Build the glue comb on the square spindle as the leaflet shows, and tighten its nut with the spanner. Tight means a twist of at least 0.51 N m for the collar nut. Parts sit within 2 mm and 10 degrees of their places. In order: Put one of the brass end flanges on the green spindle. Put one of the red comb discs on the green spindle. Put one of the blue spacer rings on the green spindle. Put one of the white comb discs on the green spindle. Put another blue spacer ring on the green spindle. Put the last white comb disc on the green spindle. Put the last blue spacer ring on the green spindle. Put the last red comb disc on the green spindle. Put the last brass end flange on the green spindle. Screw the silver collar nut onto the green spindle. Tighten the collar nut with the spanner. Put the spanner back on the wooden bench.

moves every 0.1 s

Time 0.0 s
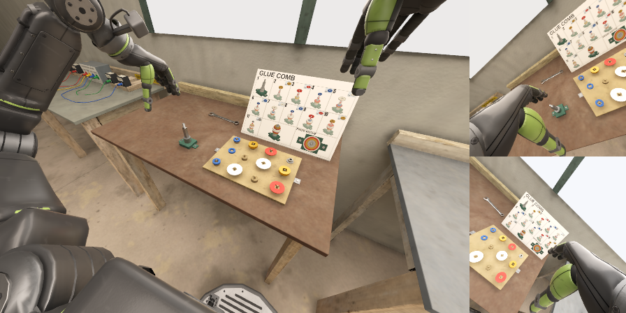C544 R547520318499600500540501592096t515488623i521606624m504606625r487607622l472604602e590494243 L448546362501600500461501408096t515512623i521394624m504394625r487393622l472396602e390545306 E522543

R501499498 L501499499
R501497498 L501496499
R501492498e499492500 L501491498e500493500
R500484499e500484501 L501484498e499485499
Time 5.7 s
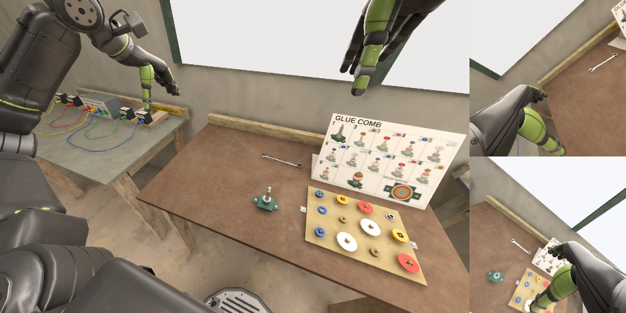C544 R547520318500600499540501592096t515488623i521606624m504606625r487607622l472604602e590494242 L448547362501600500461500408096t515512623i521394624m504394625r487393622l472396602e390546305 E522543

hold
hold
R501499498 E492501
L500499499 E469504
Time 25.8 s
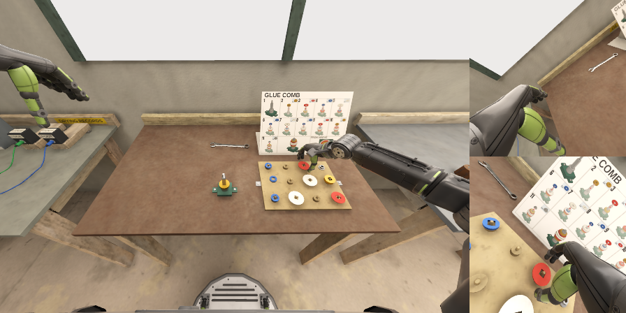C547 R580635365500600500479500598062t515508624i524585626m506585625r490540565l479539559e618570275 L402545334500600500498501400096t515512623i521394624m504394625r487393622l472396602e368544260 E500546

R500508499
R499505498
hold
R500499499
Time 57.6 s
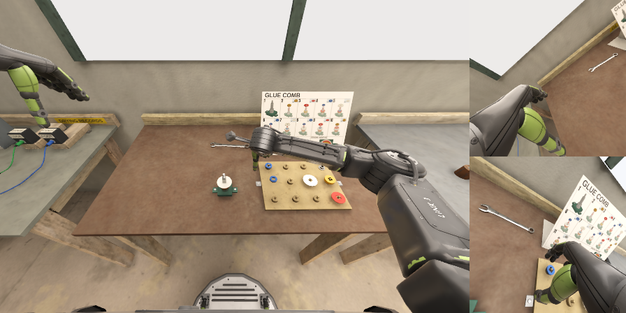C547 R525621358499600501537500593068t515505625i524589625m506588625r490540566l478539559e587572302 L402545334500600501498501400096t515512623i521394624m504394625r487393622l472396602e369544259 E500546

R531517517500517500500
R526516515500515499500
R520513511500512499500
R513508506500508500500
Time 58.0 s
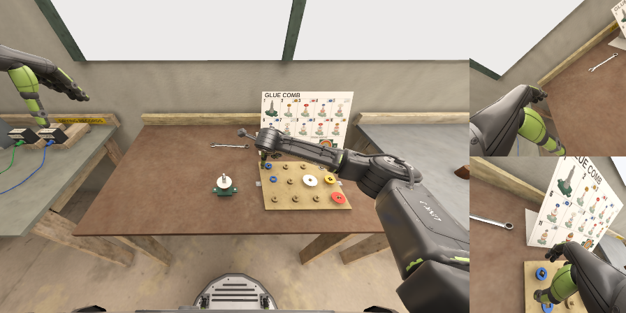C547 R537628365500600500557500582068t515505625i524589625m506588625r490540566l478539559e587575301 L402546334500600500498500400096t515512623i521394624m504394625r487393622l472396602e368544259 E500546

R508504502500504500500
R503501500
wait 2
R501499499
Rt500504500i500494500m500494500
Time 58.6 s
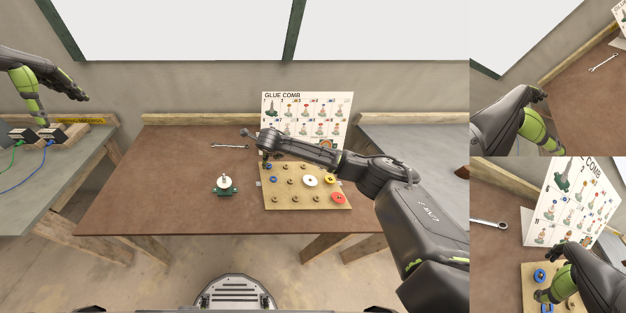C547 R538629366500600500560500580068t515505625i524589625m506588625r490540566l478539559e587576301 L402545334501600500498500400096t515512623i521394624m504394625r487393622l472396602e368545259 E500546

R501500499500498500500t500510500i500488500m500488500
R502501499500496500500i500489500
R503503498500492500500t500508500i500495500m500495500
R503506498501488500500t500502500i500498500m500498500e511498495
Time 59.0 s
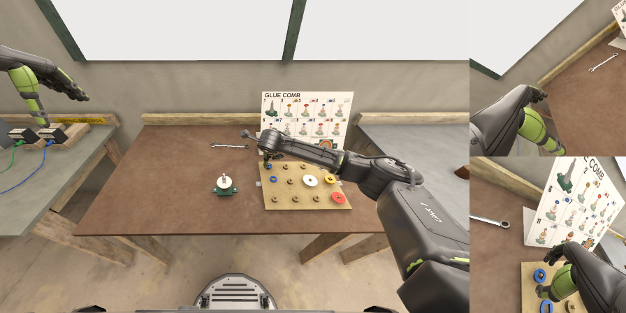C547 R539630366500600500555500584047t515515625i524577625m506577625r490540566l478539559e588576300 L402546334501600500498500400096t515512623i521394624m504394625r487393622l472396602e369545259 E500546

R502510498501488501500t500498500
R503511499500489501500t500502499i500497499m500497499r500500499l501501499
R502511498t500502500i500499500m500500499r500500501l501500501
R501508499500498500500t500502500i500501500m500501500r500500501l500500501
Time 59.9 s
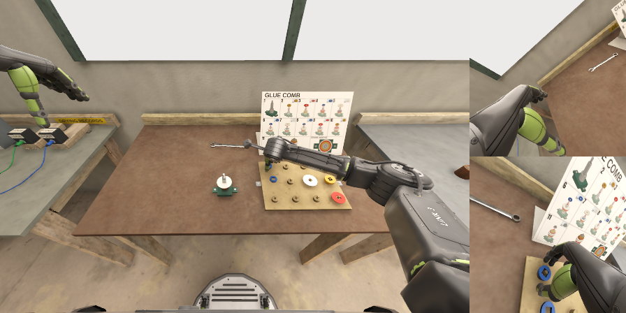C547 R539637365500600500541500591044t515517625i524576625m506576625r490540566l478539560e592577298 L402546334501600500498500400096t515512623i521394624m504394625r487393622l472396602e368545259 E500546

hold
Rt500505500i500496500m500495500
Rt500505500i500496500m500495500
Rt500505499i500496500m500495500
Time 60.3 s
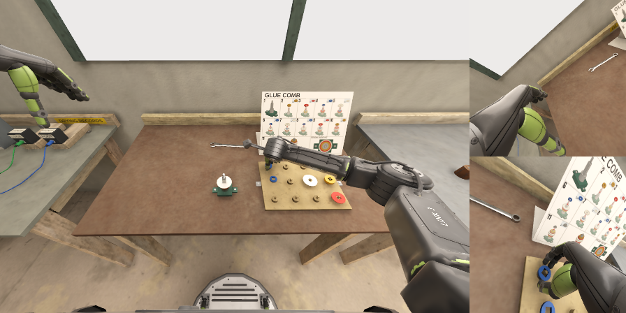C547 R539637365500600500541500591030t515524625i524570625m506569625r490540566l478539560e592577298 L402546334500600500498500400096t515512623i521394624m504394625r487393622l472396602e368545259 E500546

Rt500505499i500496500m500495500
Rt500500499i500496500m499500500
Rt500501500i499500500m500499500
Rt500506499i499499500m500497499r500500498l501500498
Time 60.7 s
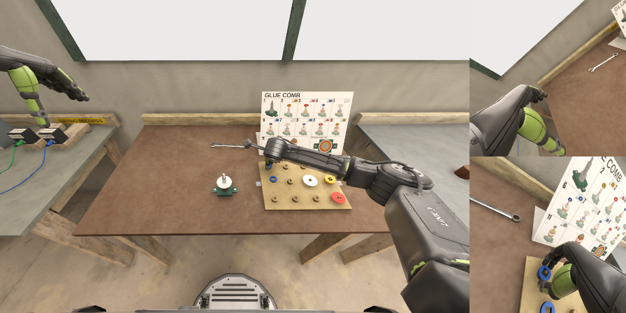C547 R539636365500600500541500591028t515525624i523568625m506568626r490540566l478539560e592577298 L402546334500600500498500400096t515512623i521394624m504394625r487393622l472396602e368545259 E500546

Rt501507499r500500497
R501496499t500505499r500500497l501500497
R501491499i500497499r500500497
R498482498500499500500t500505499r500500497l500500498
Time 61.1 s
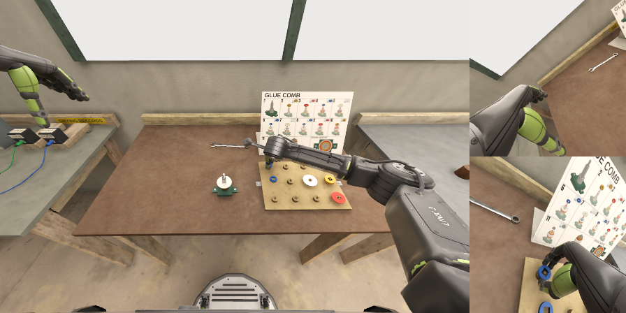C547 R539634365500600500541500591027t515526624i523568625m506567625r490540562l479539556e592577298 L402546334500600500498500400096t515512623i521394624m504394625r487393622l472396602e368545259 E500546

R493474495500497500500m500497499l500501498
R483471489500493500500r500501498
R471473482500487500500l500501499e496488506
R461476477500484500500r500501498l500501499e491489508
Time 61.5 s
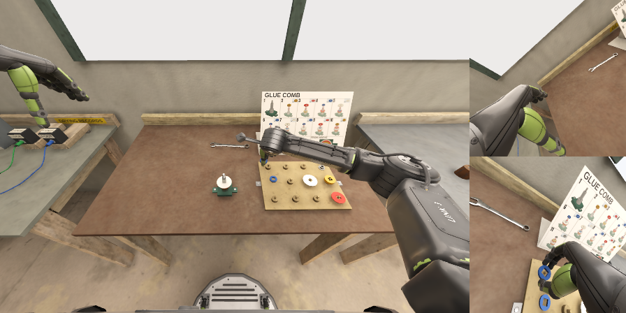C547 R529623360500600500528500596027t515526624i524568625m506567625r490541560l479540555e592572300 L402545334500600500498500400096t515512623i521394624m504394625r487393622l472396602e368544259 E500546

R458478475500483500500t500506499e487491509
R458478475500482500500r500501499l500500499e486492509
R458479475500482500500m500496499e485492509
R459479476500483500500r500501499
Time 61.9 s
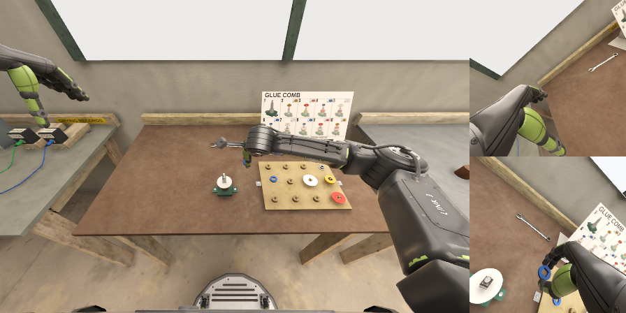C547 R510614350500600500502500600027t515526624i524568625m506567625r490542559l478540553e586568304 L402545334501600500498500400096t515512623i521394624m504394625r487393622l472396602e369545260 E500546

R459478476500483500500
R462481477500484500500
R468486481500486501500t500507499l501501499
R478495487500490501500
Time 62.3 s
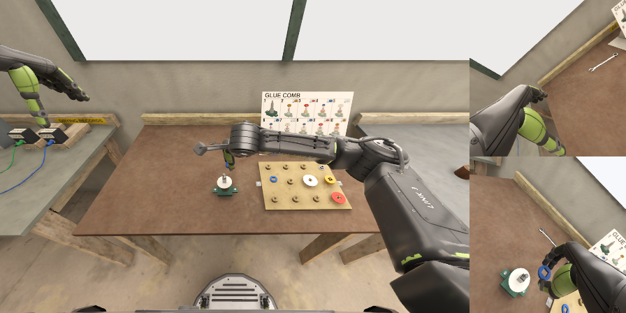C547 R495607342500600500479500598027t515526624i524568625m506567625r490542558l479541553e577566307 L402546334501600500498500400096t515512623i521394624m504394625r487393622l472396602e369545259 E500546

R490504492
R498507496500498500500
hold
hold
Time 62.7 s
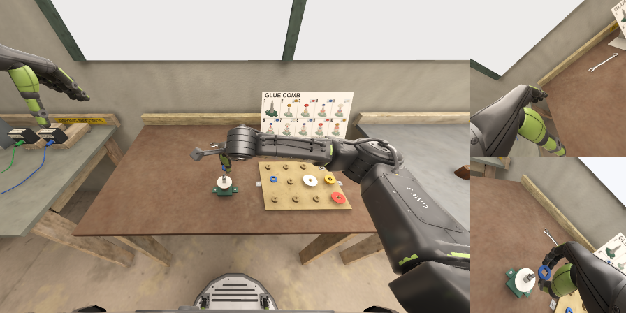C547 R493609341500600500476500597026t515526625i524568625m506567625r490542558l479541553e576567308 L402546334500600500498500400096t515512623i521394624m504394625r487393622l472396602e369544260 E500546

hold
hold
R498502496
R496506493500499501500e496500501
R496507492500497501500e499502500
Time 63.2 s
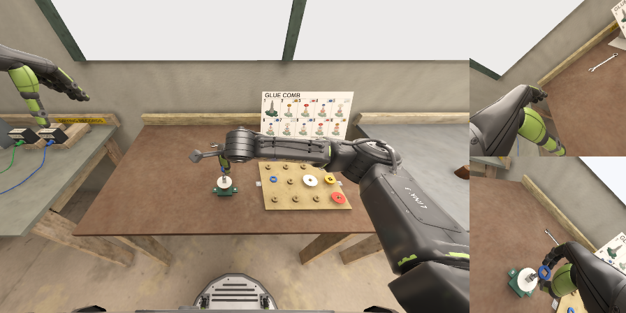C547 R492611339500600500476500597026t515526625i524568625m506567625r490542558l479541553e575567308 L402546334501600500498500400096t515512623i521394624m504394625r487393622l472396602e369544259 E500546

R497506493
R498508495500499500500
R499510497
R501512499
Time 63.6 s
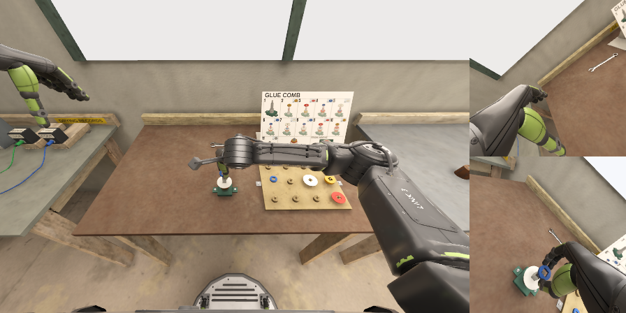C547 R490614338499600500474500596026t515526625i524568625m506567625r490542558l479541553e575569308 L402545334501600501498501400096t515512623i521394624m504394625r487393622l472396602e369544260 E500546

R501513499
R501512500
R501511499
R501512499
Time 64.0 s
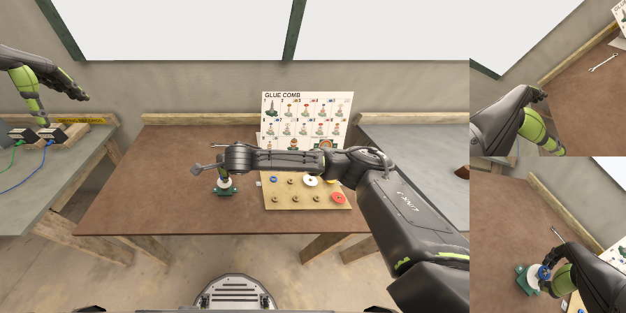C547 R490620338499600500474500596026t515526625i524568625m506567625r490542558l479541553e575572307 L402545334500600500498500400096t515512623i521394624m504394625r487393622l472396602e369544260 E500546

R501513499
R501511499
R501507499
R501503499
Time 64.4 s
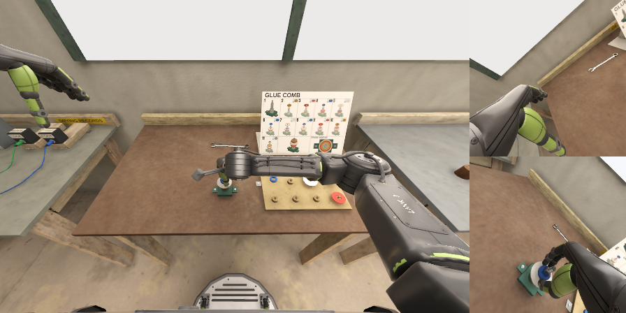C547 R490625338499600500474500596026t515526625i524568625m506567625r490542558l479541553e575575306 L402545334500600500498500400096t515512623i521394624m504394625r487393622l472396602e369544260 E500546

hold
R501499499
hold
Rt501505499m500497499r500500499
Rt500502500i500499500m500499500
Rt500499500i500501500m500501500r500500501
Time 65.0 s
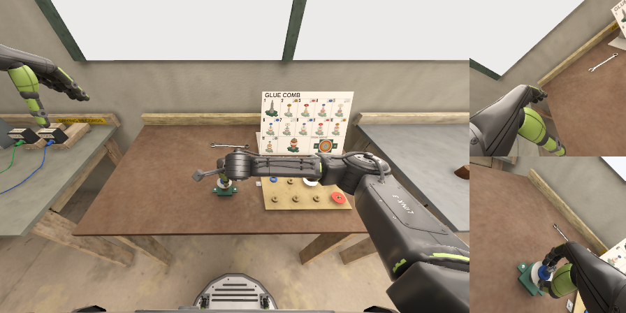C547 R490625338499600500474500596028t515525625i524568625m506568626r490542558l479541552e575576306 L402545334501600500498500400096t515512623i521394624m504394625r487393622l472396602e369544260 E500546

Rt500497500i500503500m500503500r500500501
Rt500495500i500505500m500505500
Rt500484499i500516500m500516499r500499503l500498502
Rt500481500i500518500m500519500r500499505l501498503
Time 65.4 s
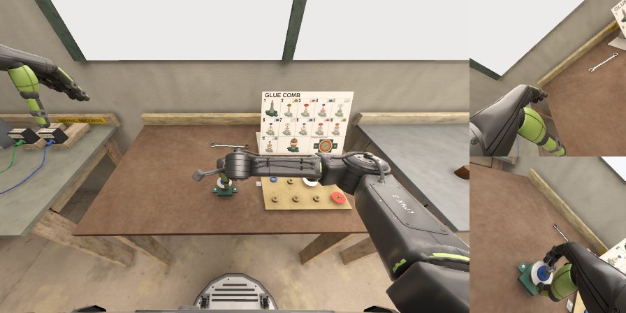C547 R490625338499600500474500596050t515515625i524580626m506579625r491541560l479540554e575576306 L402545334501600500498500400096t515512623i521394624m504394625r487393622l472396602e369544260 E500546

Rl501498503
Rr500499504l500498503
Rr499500502l500500502
Rr499500502l500500502
hold
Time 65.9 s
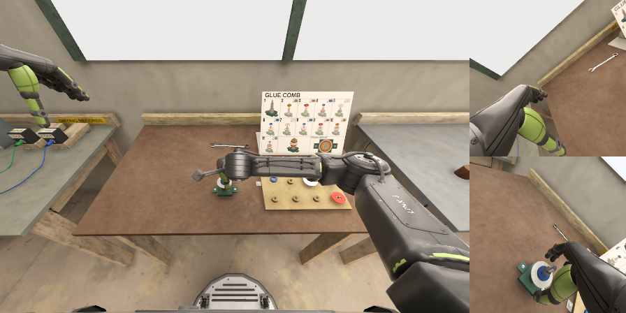C547 R490625338499600500474500596070t515504625i524589625m506589626r490541565l479539558e575576306 L402545334501600500498500400096t515512623i521394624m504394625r487393622l472396602e369544260 E500546

R501498499l500500501
R501494499l500500501
R501488499e499490503
R501478499
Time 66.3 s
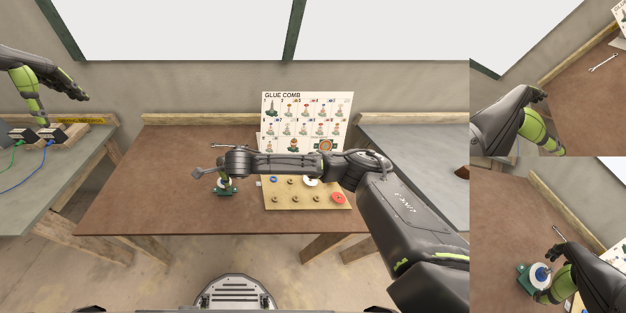C547 R490622338499600500474500596070t515504625i524589625m506589626r490541566l479538559e575574307 L402545334500600500498500400096t515512623i521394624m504394625r487393622l472396602e369544260 E500546

R503471499l500501501
R514470500500503500500
R527475501500508500500
R540488502500511500500
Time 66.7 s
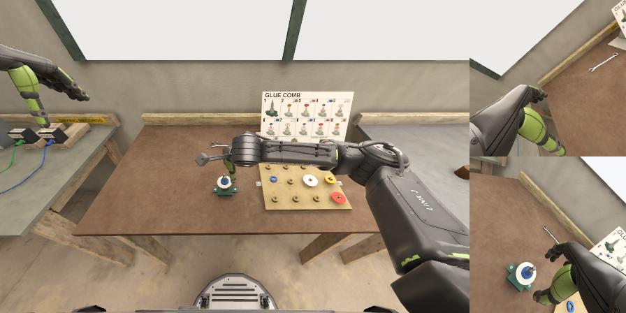C547 R498611338499600501481499598071t515504625i524589625m506589626r490541566l478539560e579568307 L402545334501600500498500400096t515512623i521394624m504394625r487393622l472396602e369544260 E500546

R548500503500513500500e531497488
R551506504500514500500
R551506505500515500500
R550506504499515500500
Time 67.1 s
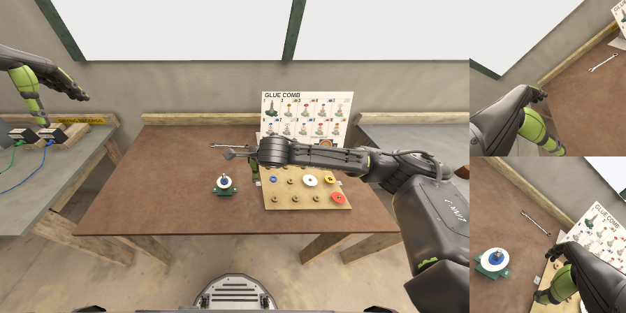C547 R520613340499600501503499600071t515504625i524589625m506589626r490541566l478539560e593568300 L402545334500600500498500400096t515512623i521394624m504394625r487393622l472396602e368544260 E500546

R550506504499514500500
R550506504500514499500e530498479
R551506504500515499500e527496479
R551506504500515500500e526498477
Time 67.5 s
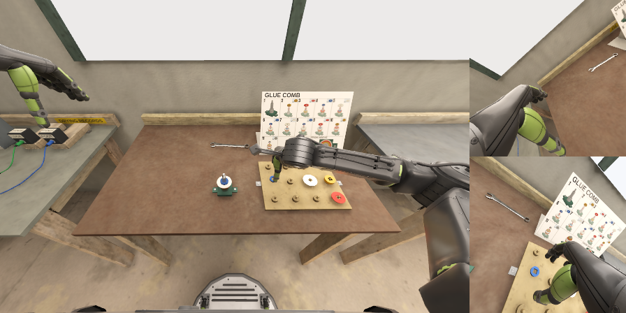C547 R541616342500600500525500597071t515504625i524589625m506589626r490541566l478539560e606568290 L402545334501600500498500400096t515512623i521394624m504394625r487393622l472396602e368544260 E500546

R551507503500514500500e524499476
R550509503500514500500e521499477
R549511504500515500500e519499478
R548515504500515500500
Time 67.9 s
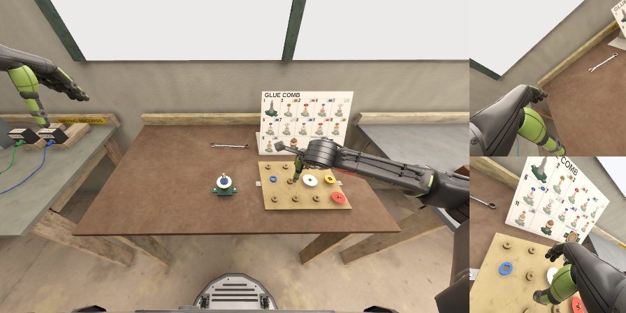C547 R563621343499600500545500589071t515504625i524589625m506589626r490541566l478539560e615567280 L402545334500600500498500400096t515512623i521394624m504394625r487393622l472396602e368545260 E500546

R545517504500514499500
R538517503500512499500
R529515502500509500500
R519511501500506500500
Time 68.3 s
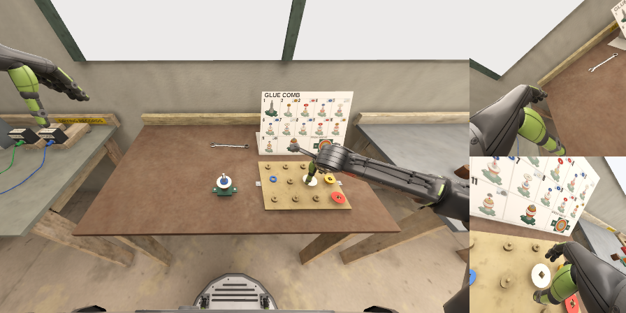C547 R578628345500600500559500581070t515504625i524589625m506589626r490541566l478539560e619569273 L402545334500600500498500400096t515512623i521394624m504394625r487393622l472396602e368544260 E500546

R511506500500504500500
R505503499
R502500499
hold
hold
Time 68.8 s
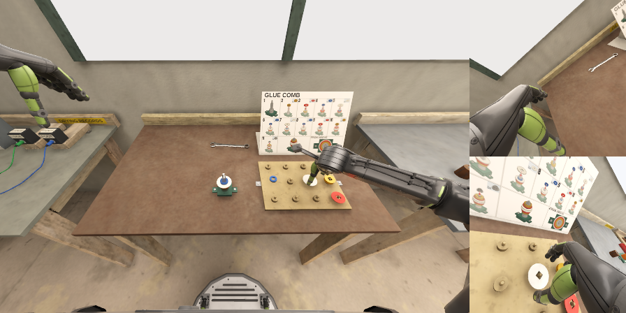C547 R580630345500600500561500579070t515504625i524589625m506589626r490541566l478539560e620569272 L402545334500600500498500400096t515512623i521394624m504394625r487393622l472396602e368544260 E500546

R500499499
hold
R499499499
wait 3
R500502499
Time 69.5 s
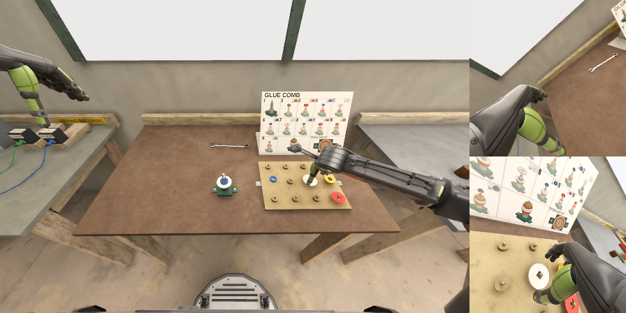C547 R579630345500600500561500579070t515504625i524589625m506589626r490541566l478539560e620569272 L402545334500600500498500400096t515512623i521394624m504394625r487393622l472396602e368544260 E500546

R501506499
R501512498
R501515499501499500500
R501513499
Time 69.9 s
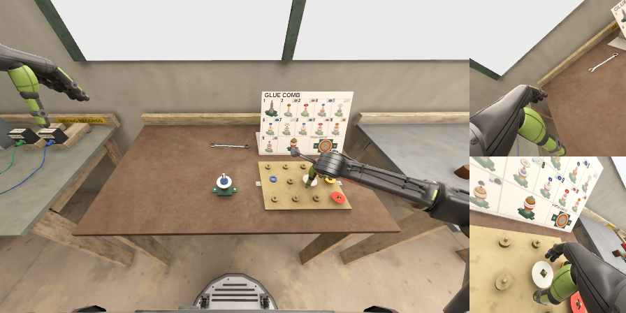C547 R580635344500600500560500580070t515504625i524589625m506589626r490541566l478539560e619571272 L402545334500600500498500400096t515512623i521394624m504394625r487393622l472396602e368544260 E500546

R501508499
hold
R500500499
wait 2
Rt500504500i500494500m500495500
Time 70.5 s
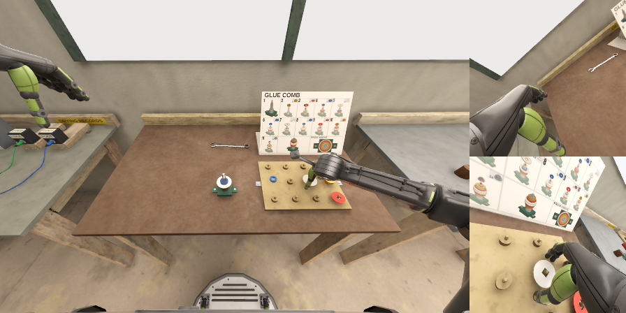C547 R580637344500600500560500580070t515504625i524589625m506589626r490541566l478539560e619572272 L402545334500600500498500400096t515512623i521394624m504394625r487393622l472396602e368544260 E500546

hold
Ri500495500m500495500
Rt500503500i500495500m500495500
Rt500503500i500495500m500495500
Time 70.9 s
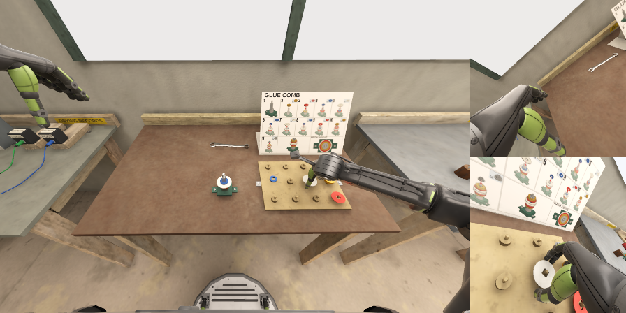C547 R580637344500600500560500580058t515508625i524581625m506582626r490541566l478539560e619572272 L402545334500600500498500400096t515512623i521394624m504394625r487393622l472396602e368544260 E500546

Rt500503500i500495500m500495500
Rt500504500i500495500m500494500
Rt500499500i500500501m500494500
Rt500503500i500499500m500499499l501500499
Rt500505500r500500498l501500498
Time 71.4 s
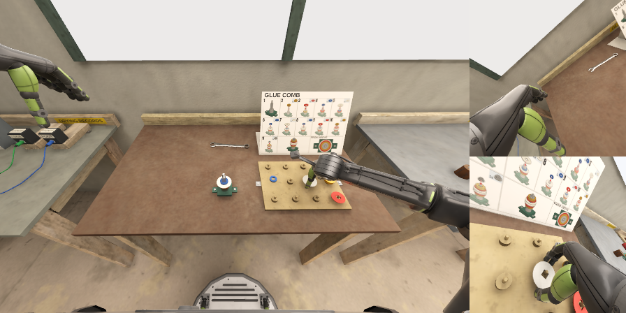C547 R580637345500600500560500580055t515508625i524578626m506578626r490541566l479539560e619572272 L402545334500600500498500400096t515512623i521394624m504394625r487393622l472396602e368544260 E500546

Rt500506499i500497499m500498499r500500497l501500497
hold
Rt500504500r500500497l500500498
Rr500501498l500501498
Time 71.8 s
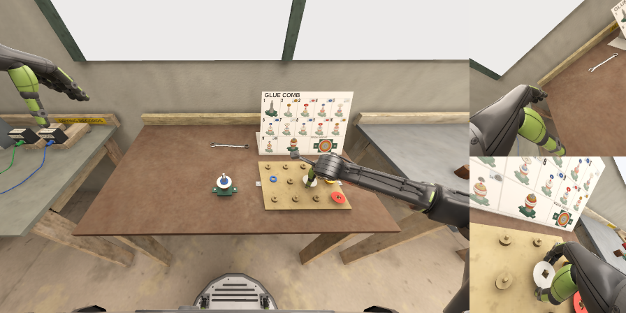C547 R580637344500600500560500580054t515509624i524578625m506578625r490541562l479539557e619572272 L402545334500600500498500400096t515512623i521394624m504394625r487393622l472396602e368544260 E500546

hold
R500497499
R500492499
R498483499500499500500e501491502
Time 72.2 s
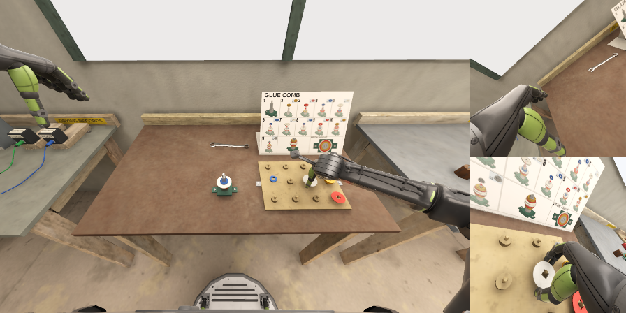C547 R580636344500600500560500580054t515509625i524578625m506578625r490541561l479540555e619572272 L402545334500600500498500400096t515512623i521394624m504394625r487393622l472396602e368544260 E500546

R493475498500498500500
R480473498500494500500
R465479498500490500500
R455483498500487500500
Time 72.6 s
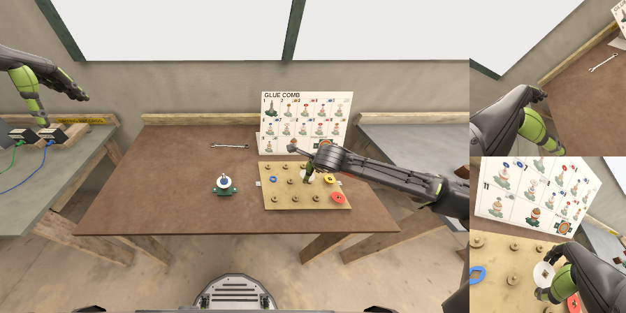C547 R571626344500600500553500585054t515509625i524578625m506578625r490541561l479540555e618569275 L402545334500600501498501400096t515512623i521394624m504394625r487393622l472396602e368544260 E500546

R451486498500485500500
R450486498500485500500e480498525
R451486498500486500500
R451486497500485500500
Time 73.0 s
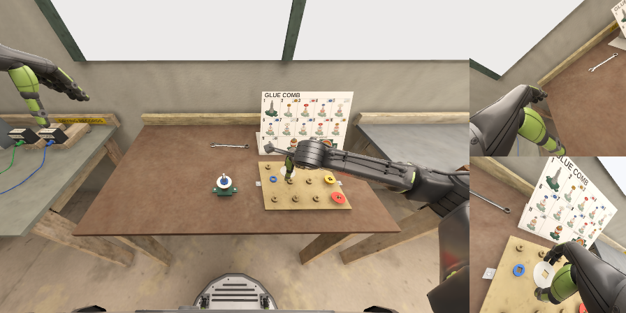C547 R549620344500600500533500594054t515509625i524578625m506578625r490541561l479540555e610569286 L402545334500600500498500400096t515512623i521394624m504394625r487393622l472396602e368544260 E500546

R451486497500485500500
R451486497500485500500e473497524
R451486498500485500500e472496523
R451486498500485501500e469494522
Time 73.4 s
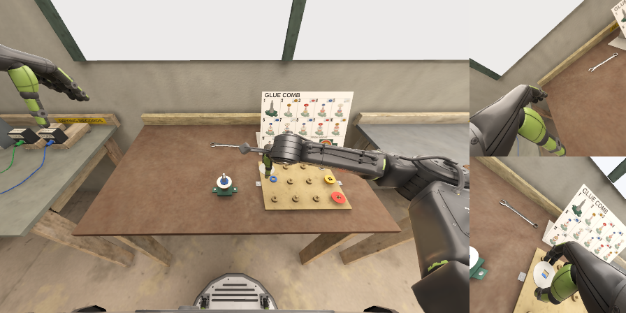C547 R528614344501600500511500599054t515509625i524578625m506578625r490541561l479540555e599568296 L402545334500600500498500400096t515512623i521394624m504394625r487393622l472396602e368544260 E500546

R451486497500486501500
R452486497500486500500
R453486497500486500500
R457489497500487501500t501505500i499498500r500500499
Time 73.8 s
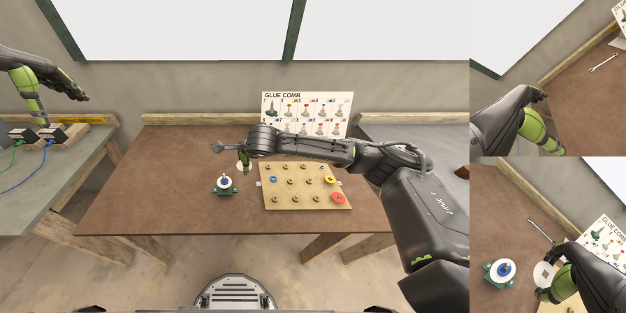C547 R506609344501600499489501599054t515509625i524578625m506578625r490541561l479540555e585566305 L402546334500600500498500400096t515512623i521394624m504394625r487393622l472396602e369544259 E500546

R463493498501489501500
R475499498501492501500e481496507
R489505499500496500500e491500503
R498507499
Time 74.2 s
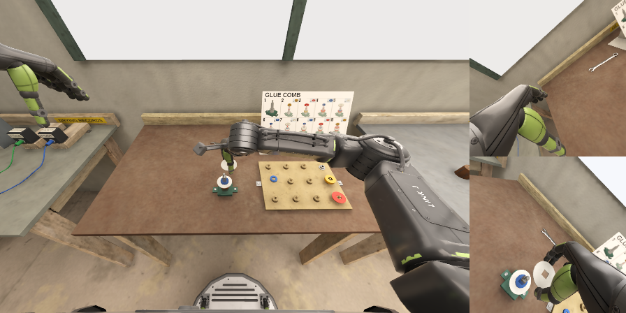C547 R495608343501600500477500597054t515510625i523578625m506578625r490541561l479540555e577565308 L402545334501600500498500400096t515512623i521394624m504394625r487393622l472396602e369544260 E500546

hold
hold
hold
hold
hold
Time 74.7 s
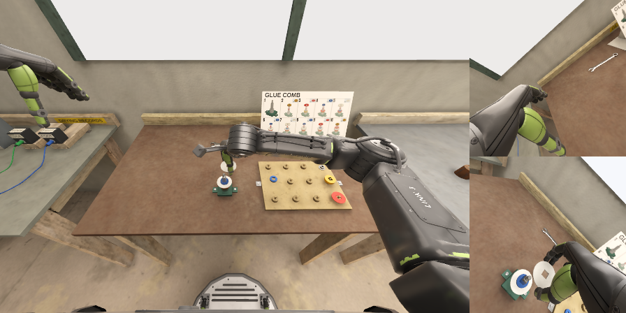C547 R494610343500600500477500597054t515510625i523578625m506578625r490541560l479540555e576566308 L402545334501600500498500400096t515512623i521394624m504394625r487393622l472396602e369544260 E500546

R502499499
hold
R502498499
hold
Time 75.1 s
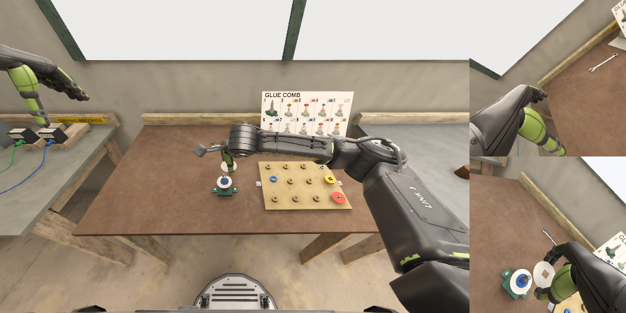C547 R495609343500600500477500597054t515510625i523578625m506578625r490541560l479540555e577566308 L402545334501600500498500400096t515512623i521394624m504394625r487393622l472396602e369544260 E500546

hold
hold
R499500496
R496502494
R493505490
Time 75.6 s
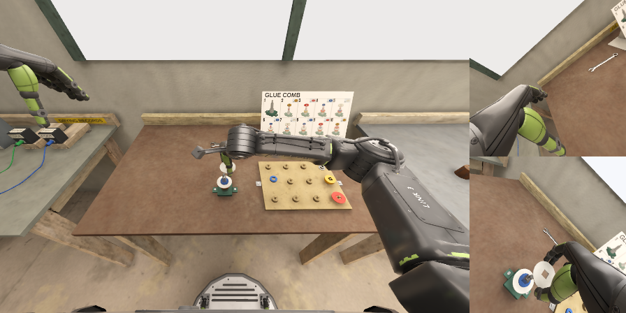C547 R493610342500600500477500597054t515510625i523578625m506578625r490541560l479540555e576566308 L402545334500600500498500400096t515512623i521394624m504394625r487393622l472396602e369544260 E500546

R491506487501499499500
R492505488
R495503492t499505500i500498500
R499505496
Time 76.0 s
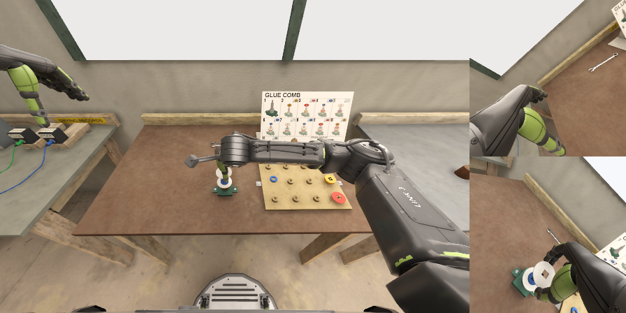C547 R490613338501600501476500597054t515510625i524578625m506578625r490541560l479540555e573568308 L402545334501600500498500400096t515512623i521394624m504394625r487393622l472396602e369544260 E500546

R501508498
R501512499
R501513500
R501512499
